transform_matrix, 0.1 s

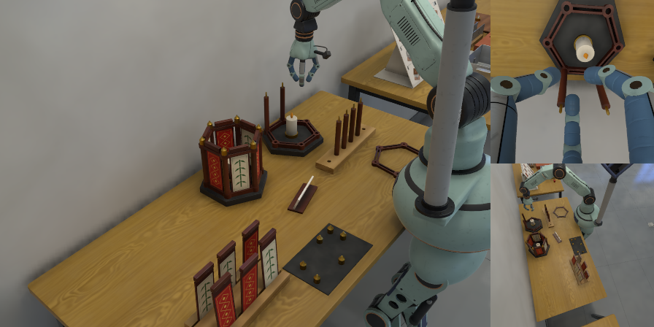R 572 -137 247, 2 0 -100, 46 89 1, 30, tips 0 -23 147, 20 12 147, -20 11 146. Base. Camera -370 1179 1069, 55 -59 -59, -75 -66 -4
matrix: -0.889 0.458 0.019 0.572 0.458 0.889 0.003 -0.137 -0.015 0.011 -1.000 0.247; gripper: 0.030; thumb: 0.000 -0.023 0.147; index: 0.020 0.012 0.147; middle: -0.020 0.011 0.146
base: 0.000 0.000 0.000

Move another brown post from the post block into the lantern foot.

matrix: -0.889 0.458 0.009 0.515 0.458 0.889 0.005 -0.127 -0.005 0.008 -1.000 0.240; middle: -0.020 0.012 0.146
